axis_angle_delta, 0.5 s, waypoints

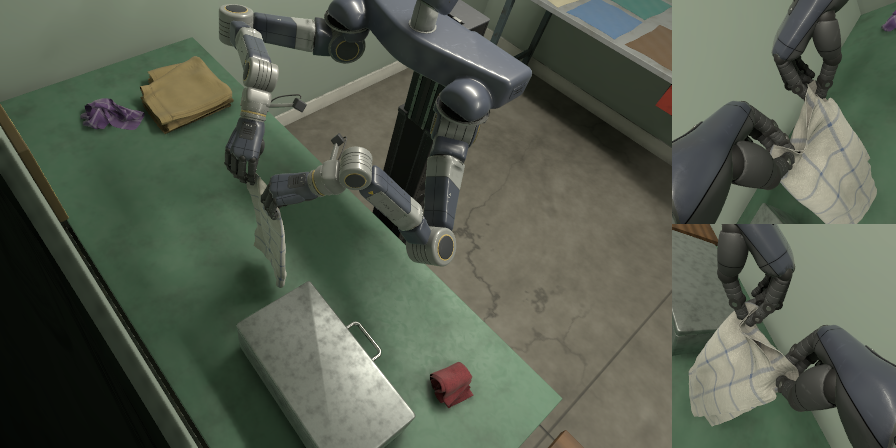R 531 -13 1148, 12 10 -99, 77 62 16, 0, tips 14 49 121, 20 58 126, 4 53 123, -13 50 122, -28 53 109. L 529 93 1147, 14 -20 -97, -74 62 -24, 0, tips 16 -47 121, 20 -58 126, 4 -55 125, -13 -50 122, -28 -53 109. Base. Camera 936 664 2041, -43 -40 -80, -77 63 10

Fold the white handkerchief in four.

right position: 0.8 -0.1 -0.1; rotation: 0.17 -0.28 0.94 3.2; thumb: 0.5 1.8 -1.0; index: -0.1 -1.9 -0.8; middle: 0.1 -0.4 -0.2; ring: 0.0 0.0 0.0; little: 0.0 0.1 0.0
left position: 1.0 0.0 0.1; rotation: 0.72 -0.63 -0.28 3.6; gripper: 0.0; thumb: 0.2 -1.8 -0.9; index: 0.0 1.7 -0.7; middle: 0.1 0.6 -0.3; ring: 0.0 0.0 0.0; little: 0.1 0.0 0.0
base: 0.0 0.0 0.0
